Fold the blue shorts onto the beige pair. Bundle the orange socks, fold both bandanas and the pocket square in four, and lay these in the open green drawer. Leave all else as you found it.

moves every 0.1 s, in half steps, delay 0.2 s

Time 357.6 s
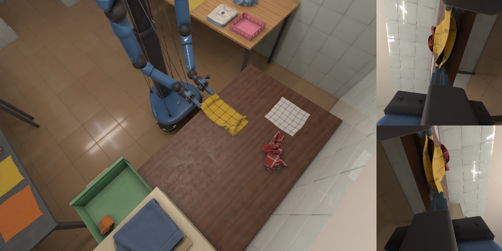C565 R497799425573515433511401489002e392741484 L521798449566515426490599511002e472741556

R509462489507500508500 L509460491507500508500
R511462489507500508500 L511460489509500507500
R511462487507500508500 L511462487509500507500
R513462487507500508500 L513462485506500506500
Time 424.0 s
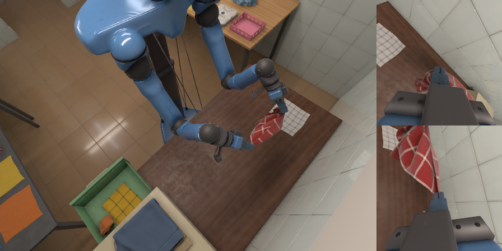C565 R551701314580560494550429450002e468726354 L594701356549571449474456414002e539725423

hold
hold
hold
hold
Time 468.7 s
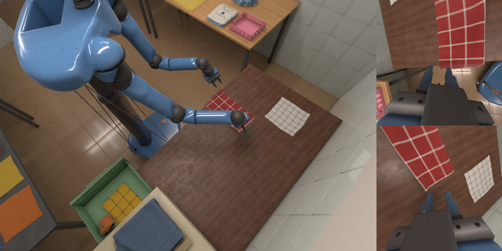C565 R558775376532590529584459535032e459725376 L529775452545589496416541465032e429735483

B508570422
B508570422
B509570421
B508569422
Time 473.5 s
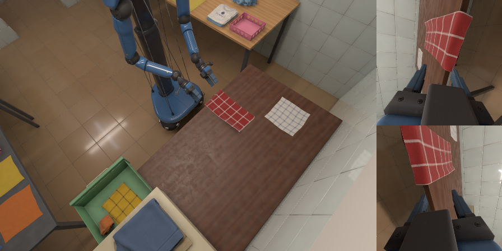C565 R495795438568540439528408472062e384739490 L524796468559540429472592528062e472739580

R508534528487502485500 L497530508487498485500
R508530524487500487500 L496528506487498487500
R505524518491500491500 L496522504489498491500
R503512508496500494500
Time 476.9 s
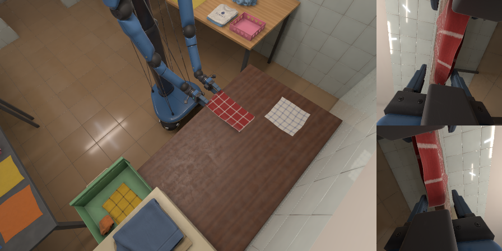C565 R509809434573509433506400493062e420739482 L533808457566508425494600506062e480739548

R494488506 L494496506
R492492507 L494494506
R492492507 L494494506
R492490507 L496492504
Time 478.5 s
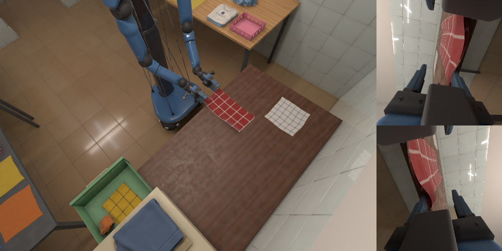C565 R507799436573509433506400494062e406741486 L531800459566508425494600506062e477741561

hold
R498504500500500500488 L500504500500500502488
R496508500502500498476 L500508500502498502476
R498510500 L500510500
R500512500500500500465 L500510500500500500464
R500512500 L502510498
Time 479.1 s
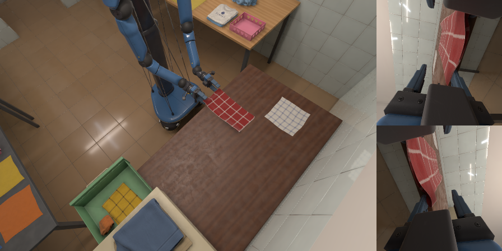C565 R507801436573508433505400493046e406741486 L531801460567510426493600507055e477741560

R500510500500500500484 L502510498500500500475
R500510500 L500510500
R500508500500500500492 L498510502500500500493
R500508502 L498508500
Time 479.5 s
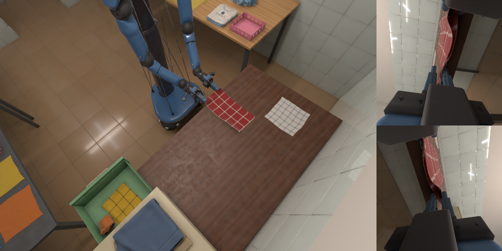C565 R507803436574508433505400494016e409741485 L531803459566509426493600507016e478741557

R500508502500500500495 L500506500500500500492
R498506500 L500504500
L500504502
R500502500
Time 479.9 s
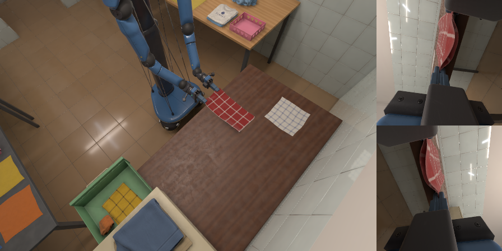C565 R507805436573508433505400494002e411740485 L531805459566509426493600506002e478740555

hold
R500498500
hold
hold
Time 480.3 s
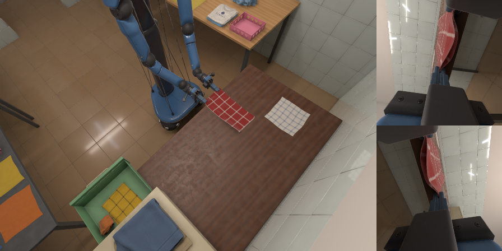C565 R507805436573508433505400494002e411740485 L531805460566509426493600506002e478740555

hold
R500492500502500504500 L500492500502500502500
R502482500502500506500 L502480498504500504500
R502470498504500506500 L502468498504500504500
R502462498506500506500 L502462498506500506500
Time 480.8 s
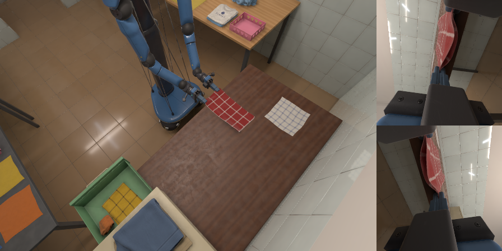C565 R507804436573510433507401492002e408741485 L531804459566511426492599508002e477741558

R502458496507500508500 L504460496506500506500
R506458494507500508500 L506458494506502506500
R507460491507500508500 L508460493507500508500
R509462489507500508500 L509462491507500508500
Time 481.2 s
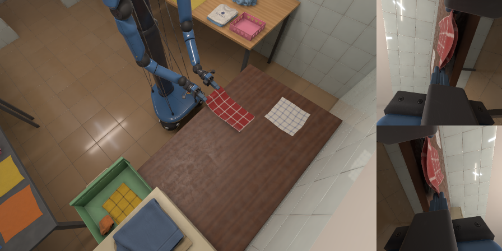C565 R507796435573517433512402488002e399741487 L532796459566517426488599512002e475741566

R511464489507500508500 L511462487506500506500
R513462487507500508500 L513462487506500506500
R513462485507500508500 L513464487507500508500
R513466485506500506500 L513466487507500508500
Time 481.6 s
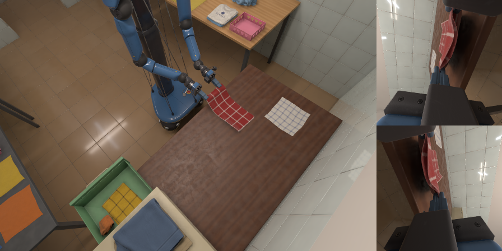C565 R510788433571525435518403483002e396741488 L534787456564524427483597517002e474741569

R511472489504500504500 L511472487506500504500
R507480491502500504500 L507480491504500502500
R504490496 L504490496502500502500
hold
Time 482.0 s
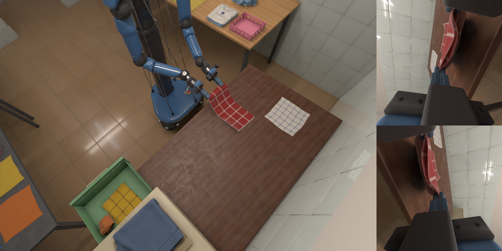C565 R512781430570530436521405479002e397741488 L536781454563530428479596521002e474741568

R500498500
hold
hold
hold
R504488498502500502500 L504486496502500502500
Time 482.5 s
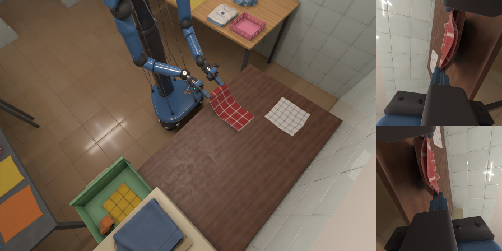C565 R513780430570531436522405479002e397741488 L537780453563530429479595522002e474741568

R509474491504500504500 L509472491502500504500
R513458485504500504500 L515456487504500504500
R517446483506500504500 L517446485506500506500
R519440481506500506500 L517442481506500506500
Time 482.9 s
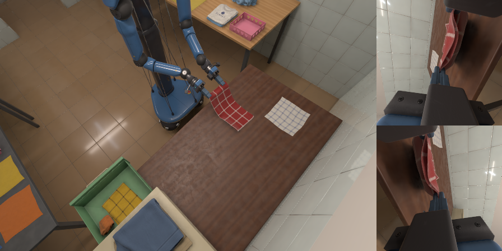C565 R514775428570533437524406477002e398741487 L539774452562533429477594524002e475741567

R519440481507500508500 L519440481506500506500
R517442483506500506500 L519440483506500506500
R517440483506500506500 L517440483506500506500
R517440483506500506500 L517440483507500508500
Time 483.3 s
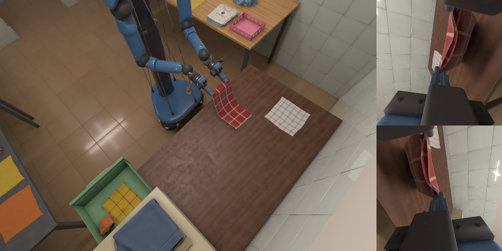C565 R518762424568540439528408472002e403741486 L543761447561539431473592528002e477741562

R517440483506500506500 L517440485507500508500
R517440483506500506500 L517440485506500506500
R515438483504500506500 L517440483504500506500
R515438483502500504500 L517438483
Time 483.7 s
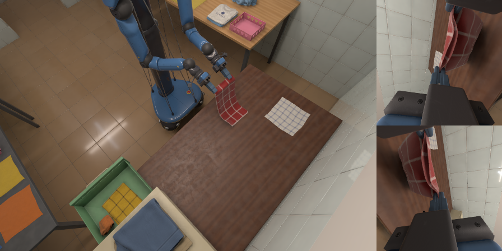C565 R522748420567545441532411467002e410740483 L546748444558545433468589533002e480740554

R517438483 L515438485
R517438483 L515438485
R517436483 L515436485
R515436483 L515436485
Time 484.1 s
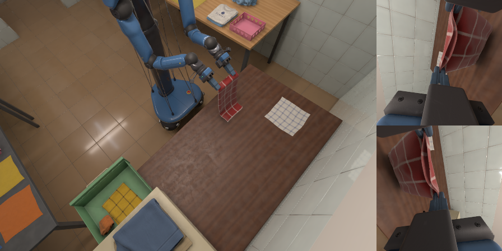C565 R526735416566547441533412466002e419739479 L550735440558547433467588533002e484739546

R515436485 L515436485
R515438487 L515436487
R513436487 L511436489
R509434489 L509434491
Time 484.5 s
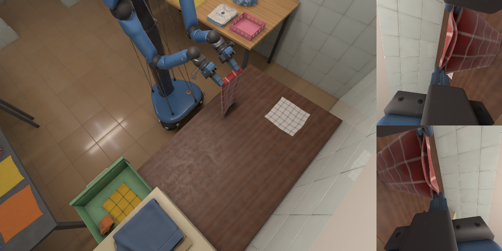C565 R529721413566547441533412466002e428736474 L553721437558547433467588533002e489736537

R505432492498500498500 L507432491500500498500
R506432494496500496500 L506432494498500496500
R506432494496500496500 L504432496496500494500
R506432496496500494500 L504432496494500494500
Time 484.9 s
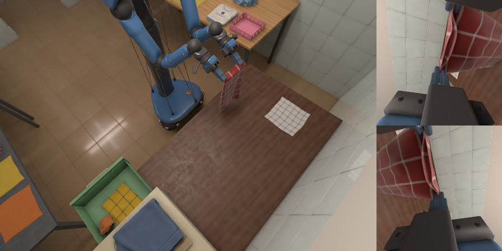C565 R531706411566545441532411468002e437732470 L555706435558546433468589533002e493732529

R506432496496500494500 L504432496494500494500
R504432496496500494500 L504432496496500494500
R502432496496502496500 L504432496496500496500
R502446498496500496500 L502446498496500496500
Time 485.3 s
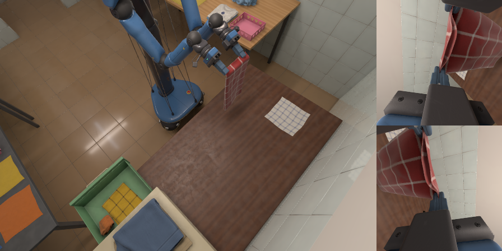C565 R532691410568541439528409471002e444728467 L556691434560540431472591529002e497728522

R502462500496500496500 L500462500
R500478500 L498480500498500498500
L500492500
hold
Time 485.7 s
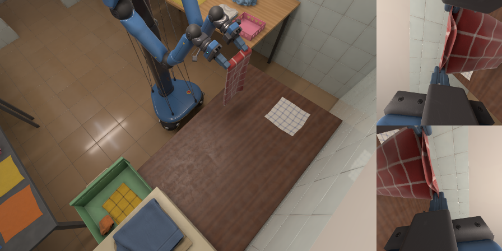C565 R532683409569538438526407473002e448725465 L556683434561538430474593527002e499725517

hold
hold
hold
hold
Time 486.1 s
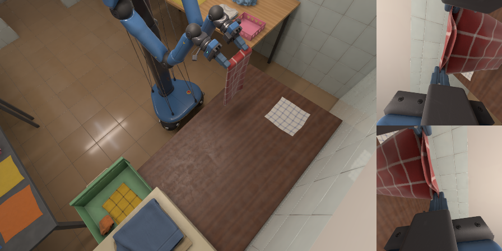C565 R532683409569538438526407473002e448725465 L556682434561538430474593527002e499725518

hold
hold
hold
B500498500
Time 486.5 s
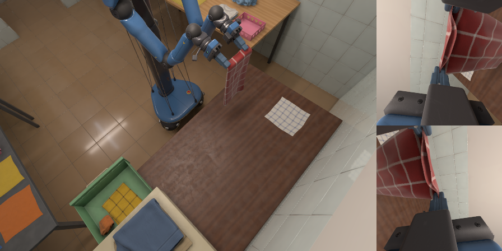C565 R532683409569538438526407473002e448725465 L556683434561538430474593527002e499725518

B500494500
L498498500 B500490500
B500486499
B500481499
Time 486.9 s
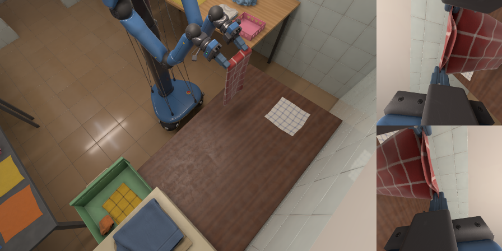C565 R531683408569538438526407473002e447725464 L555683433561538430474593527002e497725516

B500477499
B500473500
B500469499
B500466499
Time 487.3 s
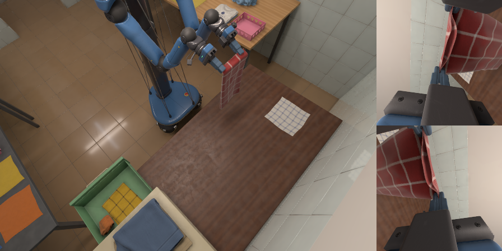C565 R524683400568538438526407473002e440725457 L548682425561538430474593527002e491725509

B500462499
B500459499
B500455499
B500452499
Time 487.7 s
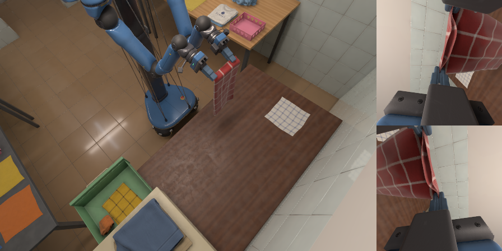C565 R512683388568538437526407473002e428725445 L536682413560537430474593527002e479725497

B501449499
B501446498
B500443498
L498500498 B500442498
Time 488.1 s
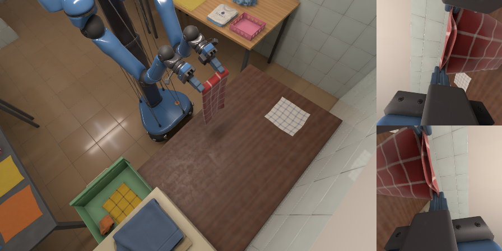C565 R496683372568538437526407473002e412725428 L520682396560537429474593527002e464725480

B500440498
B500438498
B500436499
B500435499
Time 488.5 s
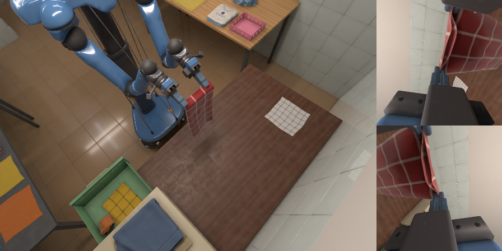C565 R476683352568538437526407473002e393725409 L501682376560537429474593527002e445725461

B500435498
B500434498
B500434498
B500434498
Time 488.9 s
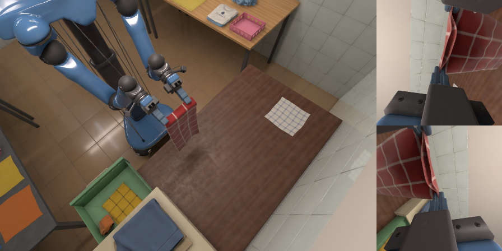C565 R455683331567538436526407472002e373725389 L479683355559538429474593527002e424725440

B500434498
B500434498
B500436498
B500436498
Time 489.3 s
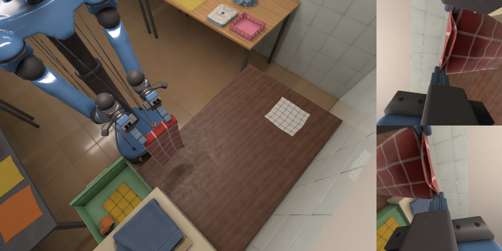C565 R434683310567538436526407472002e352725368 L458682334559538428474593528002e403725419

B501438499
B501439499
B500442498
B500444498
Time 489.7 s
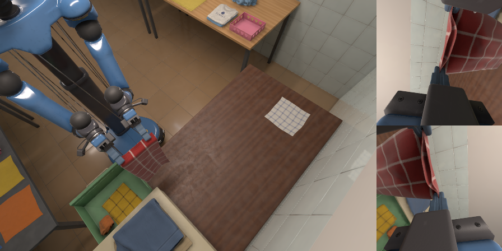C565 R414683290567538436525407472002e332725349 L438682314559537428475593528002e384725399

B500446498
B500449499
B500452499
B500455499
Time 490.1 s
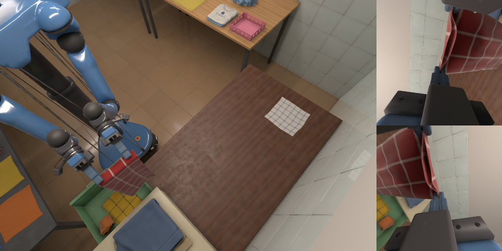C565 R396683273566538435525407472002e314725332 L420682296558538428475593528002e366725382

B500459499
B500462499
B500466499
B500470499
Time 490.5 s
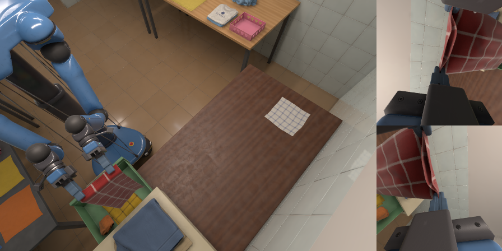C565 R382683259566538435525407472002e300725319 L406682283558538428475593528002e353725369

B500474499
B500478499
B500482499
B500486500
